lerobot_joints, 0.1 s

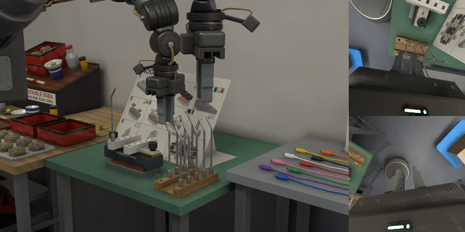R joints 137 53 -130 117 -78 24 -23, 440 -402 351, 0 0 -100, -17 -99 0, 28. L joints 102 1 -114 92 -66 12 121, 505 25 194, 0 0 -100, 87 50 0, 20. Torso joints 830. Base. Camera 65 -1295 549, 32 92 -24, 94 -33 0
{"right_j1.pos": 137.5, "right_j2.pos": 53.1, "right_j3.pos": -130.4, "right_j4.pos": 117.3, "right_j5.pos": -77.9, "right_j6.pos": 23.8, "right_j7.pos": -23.3, "right_grip.pos": 25, "left_j1.pos": 102.5, "left_j2.pos": 0.9, "left_j3.pos": -113.9, "left_j4.pos": 91.8, "left_j5.pos": -66.2, "left_j6.pos": 11.8, "left_j7.pos": 120.5, "left_grip.pos": 18, "t1.pos": 829.9, "forward.pos": 0.0, "left.pos": 0.0, "turn_left.pos": 0.0}

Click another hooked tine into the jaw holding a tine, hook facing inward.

{"right_j1.pos": 137.5, "right_j2.pos": 53.1, "right_j3.pos": -130.4, "right_j4.pos": 117.4, "right_j5.pos": -77.9, "right_j6.pos": 23.7, "right_j7.pos": -23.2, "right_grip.pos": 25, "left_j1.pos": 100.8, "left_j2.pos": 1.2, "left_j3.pos": -114.4, "left_j4.pos": 91.4, "left_j5.pos": -65.3, "left_j6.pos": 10.3, "left_j7.pos": 120.0, "left_grip.pos": 0, "t1.pos": 830.0, "forward.pos": -0.1, "left.pos": 0.0, "turn_left.pos": 0.0}
